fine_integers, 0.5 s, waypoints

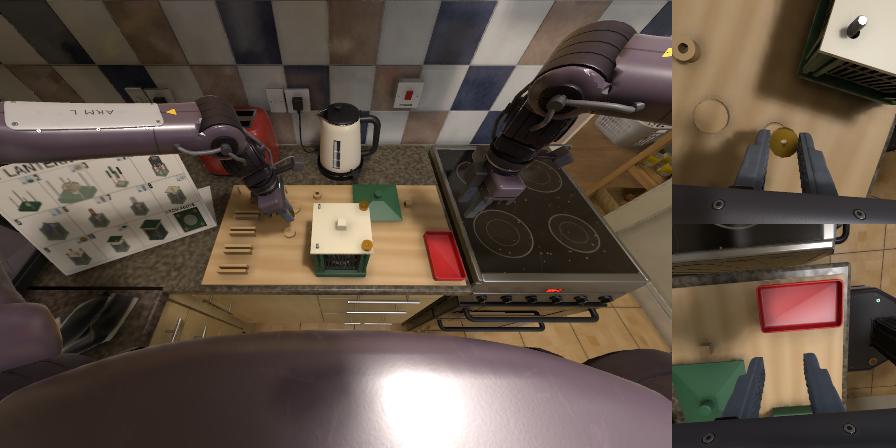R 434 -297 224, 0 0 -100, -100 0 0, 34. L 476 129 133, 6 -23 -97, -98 -21 -1, 24. Base. Head 0 57. Camera 126 0 628, 54 0 -84, 0 -100 0
43421,-29705,22438,22258,-22162,-49,3372,47642,12860,13332,23143,-18756,2881,2382,0,0,0,14,9990

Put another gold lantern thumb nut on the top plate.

43452,-29763,22359,22261,-22167,-49,3372,46692,6944,21775,28611,-10311,3510,1790,-13,-1,0,38,9979
